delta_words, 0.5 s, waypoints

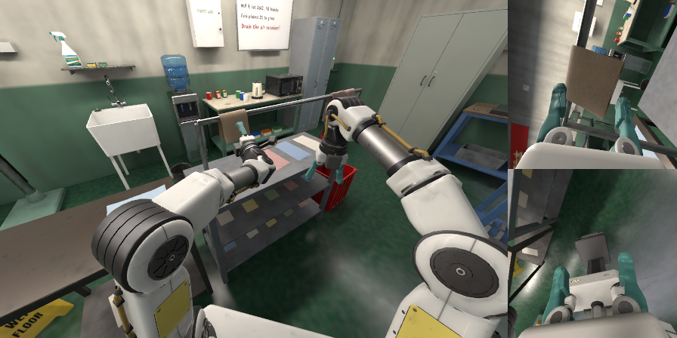R 208 317 392, 0 100 0, 98 0 -21, 72. L -48 263 562, -36 -10 93, -3 100 9, 72. Head 12 36. Camera 1466, 0 59 81, 100 0 0

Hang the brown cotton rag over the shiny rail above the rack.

R right 0 tipaway 0 L right 10 down 40 near 40 tipaway 0 open 1
